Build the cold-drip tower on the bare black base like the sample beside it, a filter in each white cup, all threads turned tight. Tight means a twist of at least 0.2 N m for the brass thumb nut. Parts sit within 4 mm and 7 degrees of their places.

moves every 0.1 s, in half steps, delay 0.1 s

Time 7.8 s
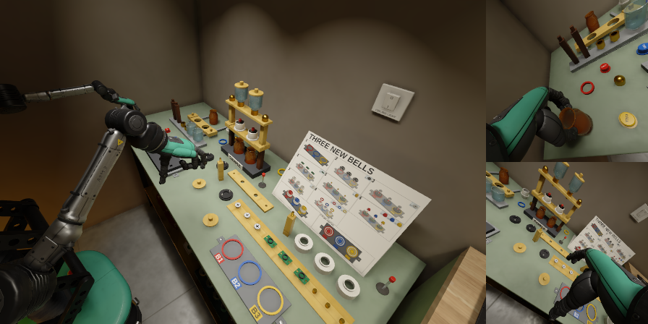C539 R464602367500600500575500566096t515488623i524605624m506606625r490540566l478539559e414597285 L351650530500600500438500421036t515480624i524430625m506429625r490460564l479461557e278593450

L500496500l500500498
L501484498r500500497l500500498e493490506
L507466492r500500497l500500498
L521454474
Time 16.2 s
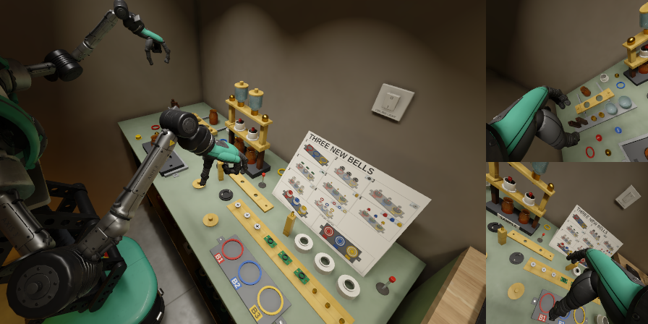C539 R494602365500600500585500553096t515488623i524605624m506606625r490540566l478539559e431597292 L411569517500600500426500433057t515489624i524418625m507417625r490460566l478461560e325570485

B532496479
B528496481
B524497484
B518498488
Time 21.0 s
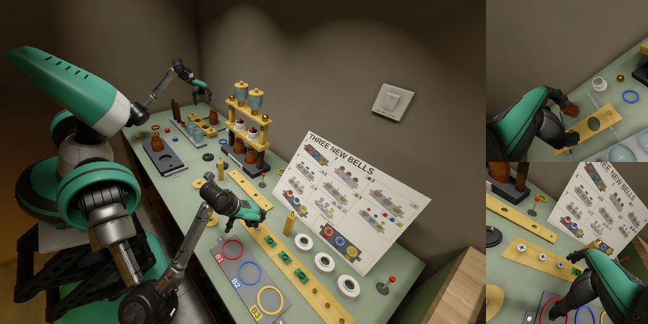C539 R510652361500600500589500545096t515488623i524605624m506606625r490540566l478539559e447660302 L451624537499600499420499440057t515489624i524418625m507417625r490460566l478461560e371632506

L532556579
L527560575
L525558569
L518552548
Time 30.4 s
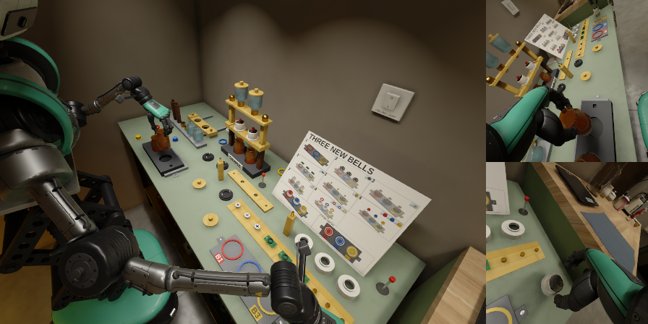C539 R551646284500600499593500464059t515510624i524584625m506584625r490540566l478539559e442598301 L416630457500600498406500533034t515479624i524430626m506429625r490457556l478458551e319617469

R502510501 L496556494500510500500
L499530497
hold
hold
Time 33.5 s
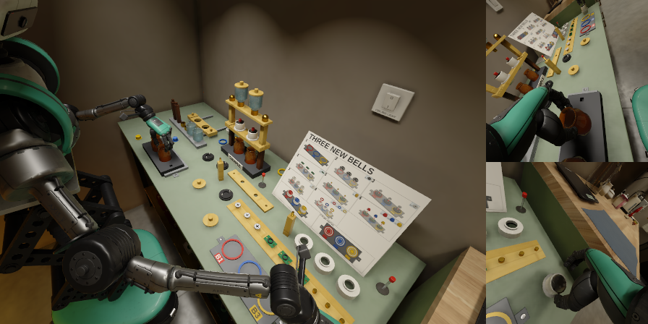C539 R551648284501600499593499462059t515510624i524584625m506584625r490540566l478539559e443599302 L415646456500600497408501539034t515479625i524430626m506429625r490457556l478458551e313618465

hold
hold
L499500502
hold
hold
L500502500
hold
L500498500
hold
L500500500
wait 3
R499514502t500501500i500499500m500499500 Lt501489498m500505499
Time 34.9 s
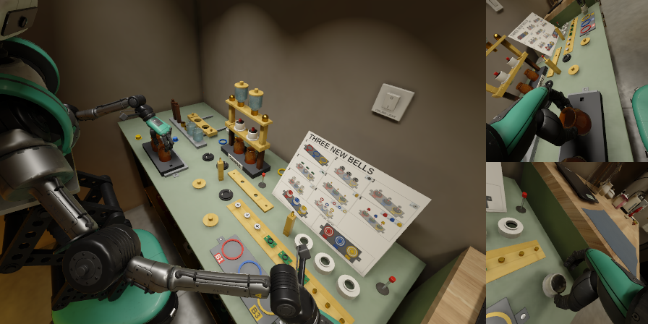C539 R551648284501600499593499462059t515510624i524584625m506584625r490540566l478539559e443599302 L415646456500600497408501539034t515479625i524430626m506429625r490457556l478458551e313618465

R499530504t500505500i500495500m500495500 Lt501495499i499503499m500502499
R499536504 Lt500501500i500499500m500499500
R499530502t500505500i500495500m500495500 Lt500501500
R497518501t500504500i500495500m500495500 Lt500502500i500498500m500498500
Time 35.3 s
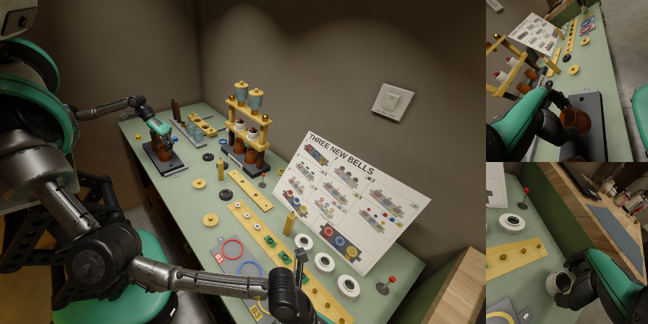C539 R551653284501600499593499462052t515513624i524581625m506581625r490540566l478539559e443600303 L415647456500600497408501539036t515480624i524430626m507429625r490457556l478458551e313618465

Rt500504500i500495500m500495500 Lt500502500i500498500m500498500
R500500500t500504500i500495500m500495500 Lt500504500i500496500m500496500
Rt500504500i500495500m500495500 Lt500507500i500490500m500492500r500502504l500501504
R500500500t500504500i500495500m500495500 Lt500505500i500492500l500501503
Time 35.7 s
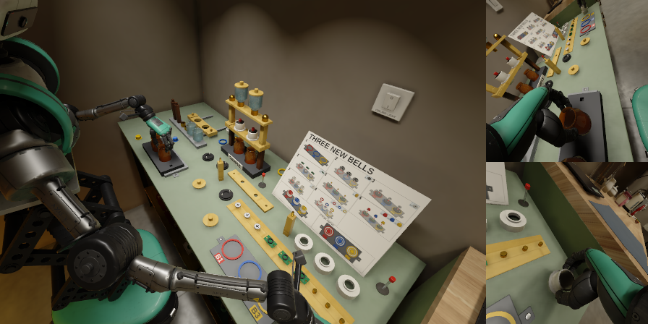C539 R551655284501600499593499462042t515518624i524575625m506575625r490540566l478539559e443600304 L415647456500600497408501539041t515482625i524427626m507426625r490457556l478458551e313618465

Rt500499500i500495500m500495500 Lr500502507l501502506
Rt500503499i500499499m500499499 Lr500500504l500501503
Rt500509498i499498499m500498498r500500498l501501498 Lr500500504l500500503
Rt501515497i499497499m500497498r500500497 Lr500500502l500500502
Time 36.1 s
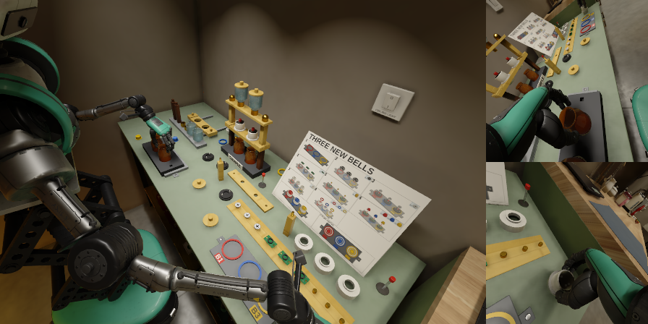C539 R551655284501600499593499462039t515517625i524571626m506571626r490540566l478539559e443600304 L415647456500600497408501539053t515487625i524419626m507419625r490459562l479460556e313618465

Rt501512498i499495499l501501497 Lr500500502
R500494500m500494499r500500497 L500496500r500500502
R499478502500496500500i500494499r500500497l500500498 L500484500l501500501
R495458507500492500500r500500497l500500498 L499468502r500501501
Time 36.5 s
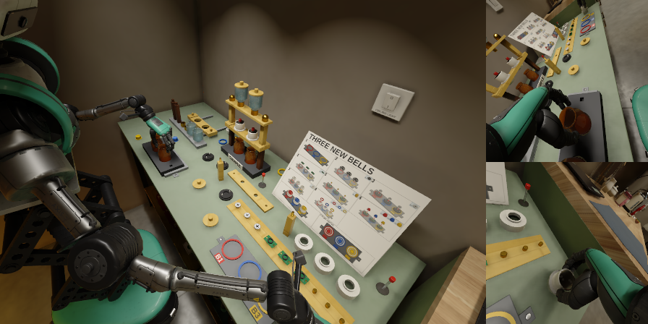C539 R551655284501600499593499462037t515520624i523573625m506572625r490540563l479540556e443600304 L415646456500600497408501539053t515488625i524419626m507419625r490459565l478460558e313618465

R482438525500484500500r500500497l500500498 L498456512500496500500r500501501
R468428544500478500500 L496450528500490500500t500497500i500503500m500503500l500501501
R454432564500472500500r500501497l500501498 L492452559500484500500t500495500i500505500m500505500
R447442578500468500500 L489458586500480500500i500505500
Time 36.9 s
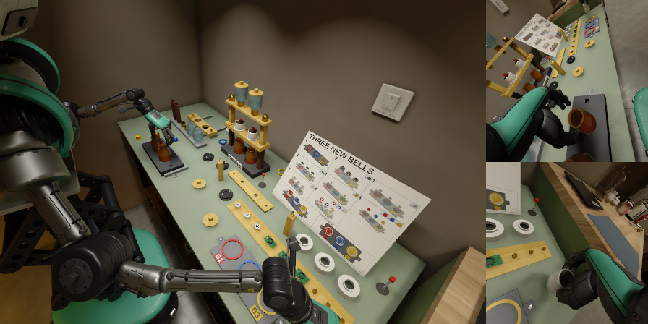C539 R547644290501600499596499472037t515520624i524572625m506572625r490540559l479540554e438601299 L415638459500600498407501536052t515487625i524419626m507420625r490460566l479461559e314617468

R440454584501466503500 L488464600500476500500t500495500i500505500m500505500
R439462586501464503500r499501499l500501498 L490468605500472500500t500499500i500501500m499500500
R438470584501462503500 L489472607502470501500t500496499i499503499m500502499r500500499l500499499e502486518
R439474582501460503500 L489474607502466501500t500499500i500501500m500501500r499500500l500499500
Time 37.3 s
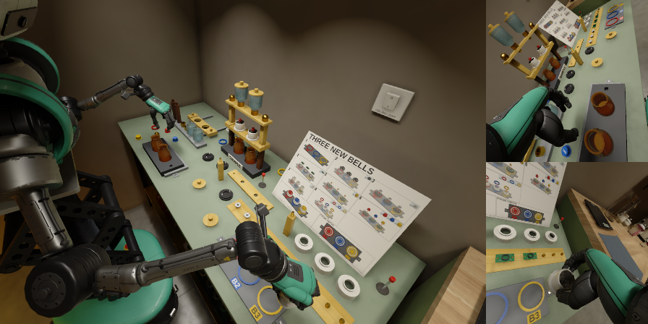C539 R535634307501600499600499496037t515520624i524572625m506572625r490541557l478541552e428606295 L413630479500600497402501520041t515482625i524425626m506425625r490460566l479461560e313613473

R440480578502460501500r500501499 L490474605502464501500t500498500i500503500r500500499
R443482572502462501500 L491474603502464501500t500494500i500504500m500503500r500500498l501500499
R444484569501462503500 L491476603502464501500t500499500i500500499m500501500r501500500l501500500
R447486567501460503500 L491478602502462501500i500499500r500500501
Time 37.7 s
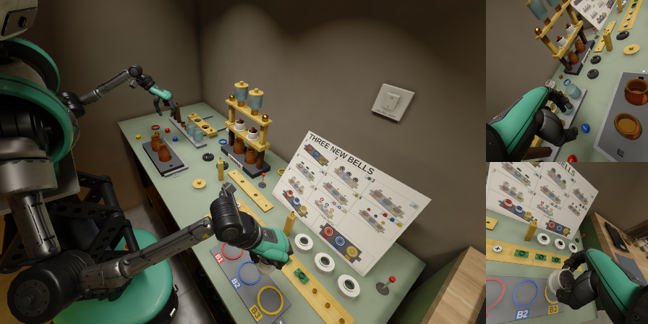C539 R522630324501600499597499524037t515520624i524572625m506572625r490542556l478542551e421608293 L411625501501600498400500494037t515479624i524428626m506427625r490460565l479460559e314610477

R447490566502460501500e485498490 L491480603502462501500
R448490564502462501500 L489482607502464501500
R449490562499462502500 L489486609502466501500
R451492563499460502500 L487492608503470499500
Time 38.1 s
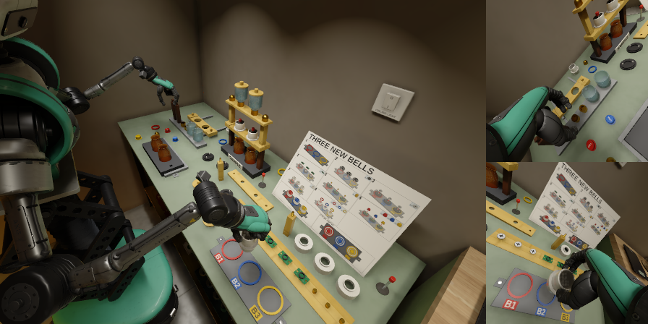C539 R511627337501600499586499550037t515520624i524572625m506572625r490542556l478542551e418608291 L409620524500600498406500467037t515479624i524427625m506427625r490460566l479461559e318606481

R451492561502460501500 L485502608502472501500
R451492561502462501500 L482512604502474501500
R451492561502462501500 L483526594504478501500
R451492561502462501500 L485540580504482501500
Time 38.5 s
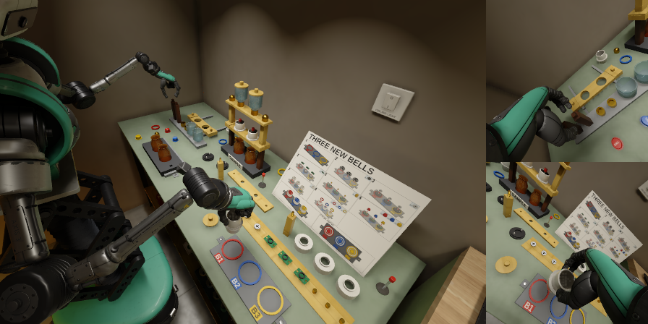C539 R500626350501600499569500573037t515520624i524572625m506572625r490542556l478542551e417608290 L406620547500600498415499448037t515479624i524427626m506427625r490460566l479461559e323601486

R451494561501462503500 L489544551502490501500
R449494562499462502500 L495540526
R448494564500462500500 L499524508
R449496566502460501500
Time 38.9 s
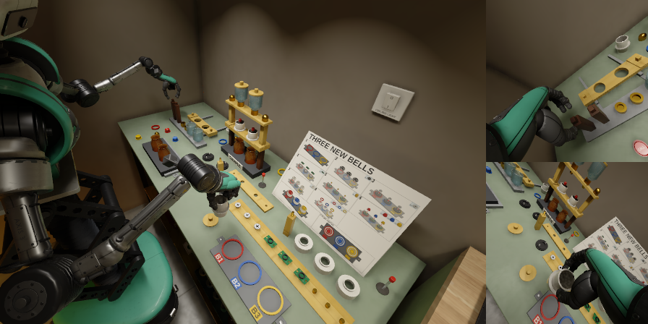C539 R489624363501600499546500589037t515520624i524572625m506572625r490542556l478542551e420607291 L403629559500600499419499441037t515479624i524427626m506427625r490460566l479461559e327600487

R448498568502462501500
R447498572502462501500
R444500579502462501500e536502529
R443500583502462501500e539508538
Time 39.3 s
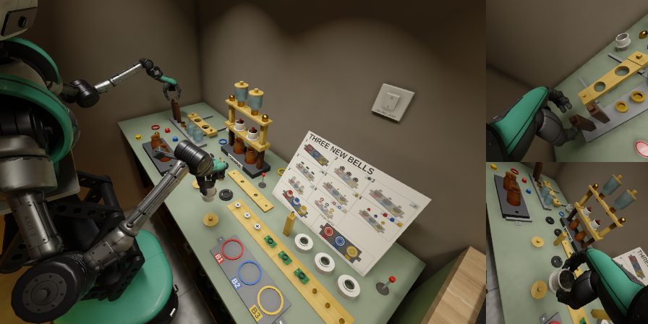C539 R478624378501600500519500598037t515520624i524572625m506572625r490542556l478542551e426606293 L403630559500600499419500441037t515479624i524427626m506427625r490460566l479461559e327600487

R441494587502462501500e543510551
R438486590501464503500e545510562
R438472590502466501500e547510573
R439460586502468501500e545510584
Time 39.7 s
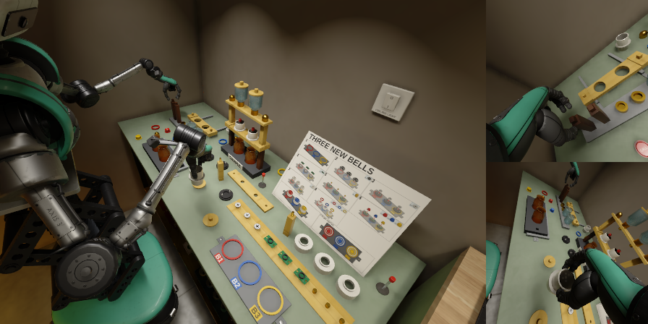C539 R465623396501600499491501600037t515520624i524572625m506572625r490542556l478542551e435607303 L403630559500600500419500441037t515479624i524427626m506427625r490460566l479461559e327600487

R444452579502470501500e541506588
R452448570502474501500
R463456552502480501500
R475468533502486501500
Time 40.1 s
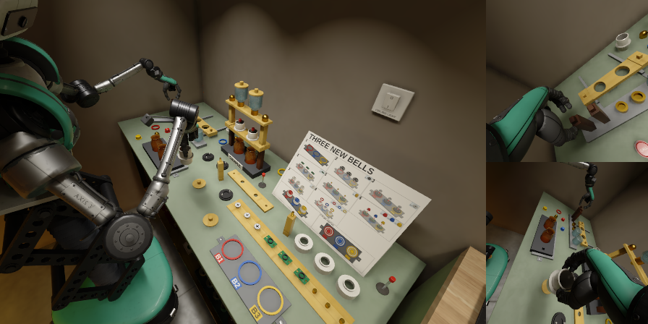C539 R453614413501600500469501595037t515520624i524572625m506572625r490542556l478542551e444608321 L403630559500600499419500441037t515479624i524427626m506427625r490460566l479461559e327600487

R487482517500492500500
hold
hold
hold
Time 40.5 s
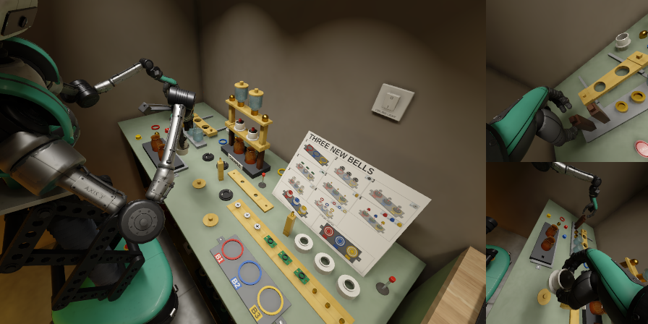C539 R450610418502600500462501593037t515520624i524572625m506572625r490542556l478542551e447607328 L403630559500600499419500441037t515479624i524427626m506427625r490460566l479461559e327600487

L500514500500498500500
L499528497t500498500i500503500m500502500
L500538496500498500500t500495500i500505500m500504500
L499536497i500506500
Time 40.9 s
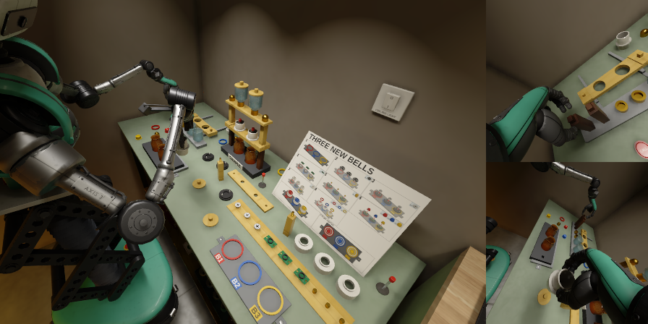C539 R450610417501600500463501593037t515520624i524572625m506572625r490542556l478542551e447607328 L403633559500600499420500440036t515479624i524428626m506428625r490460566l479461559e327601486

L499534497501498498500t500496500i500506500m500504500
L499530497t500496500i500506500m500504500
L499520497500498500500t500496500i500506500m500504501
Lt500496500i500506500m500504501
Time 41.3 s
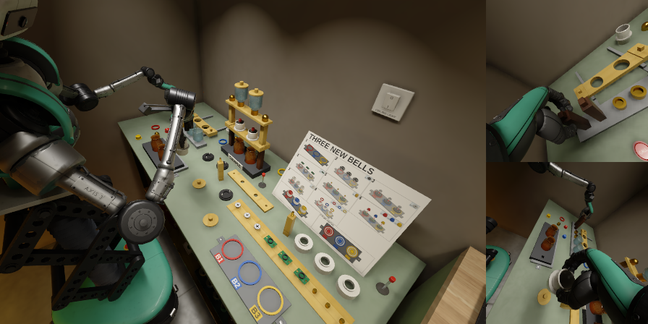C539 R450610417501600500463501593037t515520624i524572625m506572625r490542556l478542551e447607328 L403640558501600499420500439025t515474624i524435626m506433625r490460566l479461559e326603484

Lt500496500i500506500m500505500
Lt500501500i500501500m500506500
Lm500506499
Rt502511499i499494499r500501500 Lt500494499i499504499m500501499
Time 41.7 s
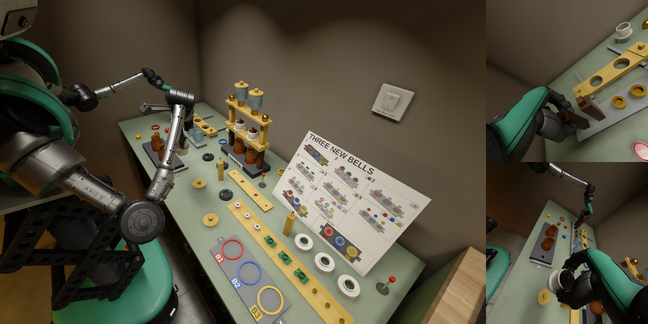C539 R450610417501600500463501593037t515520624i524572625m506572625r490542556l478542551e447607328 L403641558501600499421500439019t515473625i524439626m506437626r490460566l479461559e326604484

Lt501487497i499507498m500501498r500499498l500500498
Lt501484496i499508498m500502498r500500497
Lm500505498l500500497
Lt501487497r500500497
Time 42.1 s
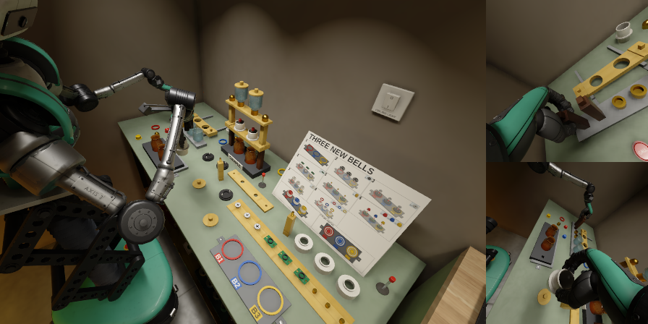C539 R450610417501600500463501593037t516520624i524572625m506572625r490543556l478542551e447607328 L403641558501600499421500439018t515471624i524440626m507437625r490460564l479460558e326604484

L500496500i498508497r500500497l501500498
L500484500r500500497l501499498
L500470500
L496460494t502487497m499505498r500500497l500500498
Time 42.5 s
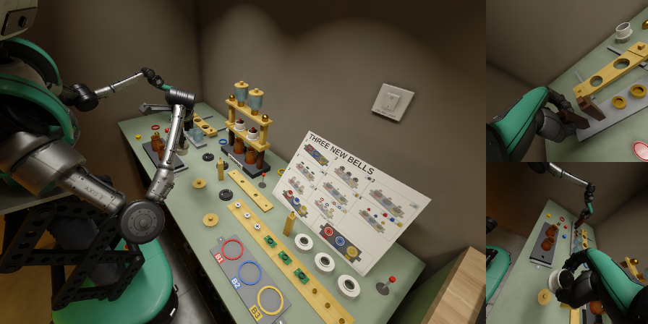C539 R450610417501600500463501593037t516520625i524572625m506572625r490543556l478542551e447607328 L403640558501600499421500439017t514471625i524440626m507438625r490460561l479460555e326603484

L489458485
L472464466r500499497l500500498
L454470446
Rt500511498 L443480431e423520466
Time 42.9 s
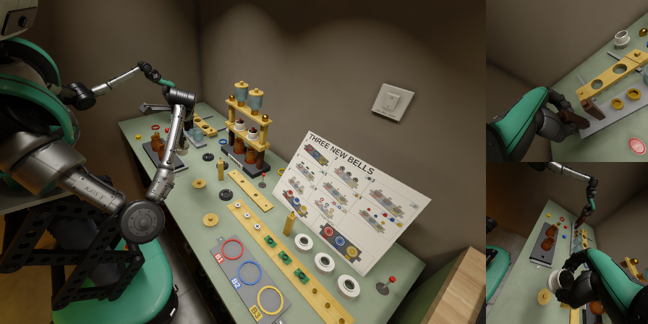C539 R450610418501600500463501593037t516520625i524572625m506572625r490543556l478542551e447607328 L400632555501600500421500439017t515471625i524440626m506438625r490460558l479460553e321603484

L438486421r499499499l500499499
L445490413
L456490408
L470492403499502502500t503487496r500499499l500499499
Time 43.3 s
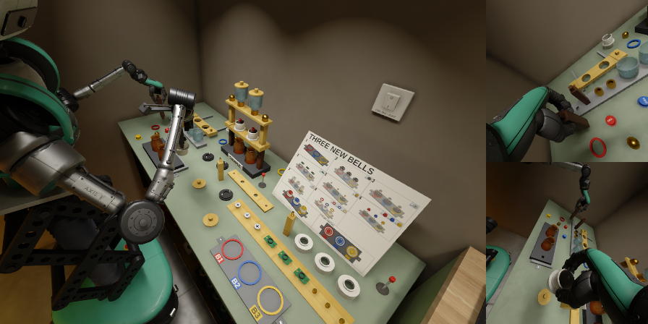C539 R450610417501600500463501593037t516520624i524572625m506572625r490543556l478542551e447607328 L388628539501600500421501439017t515471625i524440626m506438625r490459557l478459552e305607476

L487492399
L503492396497502501500
L515494399
L521498399
